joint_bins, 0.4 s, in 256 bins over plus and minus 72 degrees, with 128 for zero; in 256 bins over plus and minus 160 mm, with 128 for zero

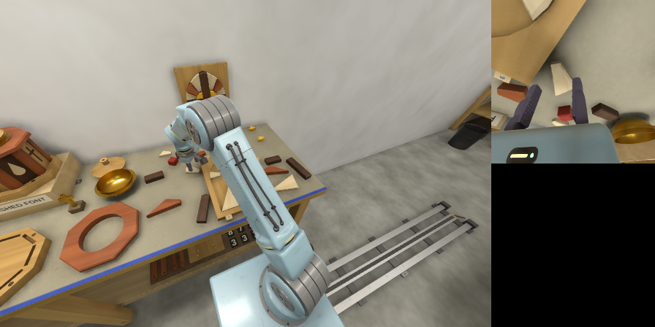R joints -19 41 -1 87 -15 61 -52, 606 179 894, 0 0 -100, -80 61 1, 52. Torso joints 466. Base. Head -22 45. Camera 15 154 1456, 66 -27 -71, -38 -92 0

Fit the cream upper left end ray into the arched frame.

127 129 128 127 128 127 129 183 128 128 128 128 128 128
